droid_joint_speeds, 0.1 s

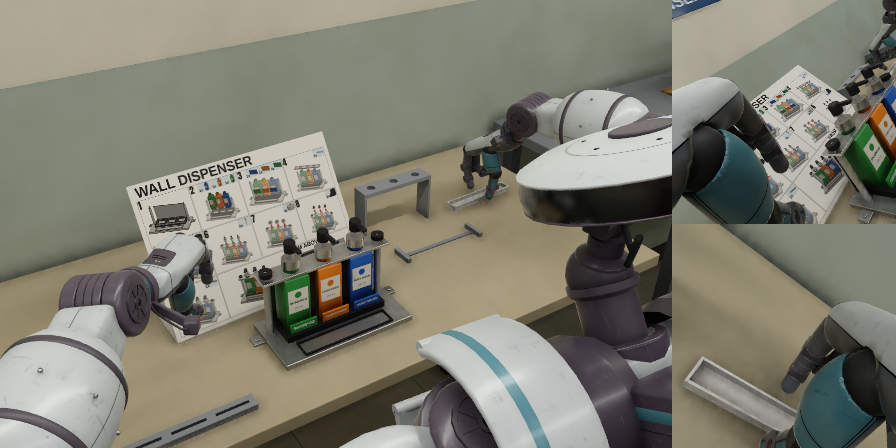R joints 124 51 -99 66 87 -46 10, 962 -448 832, -1 -1 -100, 99 13 -1, 26, tips 22 26 154, 22 90 155, 9 55 93. L joints 143 98 -104 130 102 -28 -12, 611 341 1014, 40 -31 -86, -68 53 -51, 19, tips 22 -31 153, 23 -85 155, 9 -54 93. Torso joints 318. Base. Camera -283 524 1671, 77 -36 -52, -43 -90 -2

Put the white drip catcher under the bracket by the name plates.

[-0.04, -0.01, 0.01, -0.01, -0.02, 0.03, 0.01, 0.78, 0.000, 0.000, 0.000, 0.000, 0.000, 0.000, 0.000, 0.000, 0.000, 0.00, 0.00, 0.00, 0.00, 0.00, 0.00, 0.01, 0.84, 0.000, 0.000, 0.000, 0.000, 0.000, 0.000, 0.000, 0.000, 0.000, 0.000, 0.000, 0.000, 0.00]
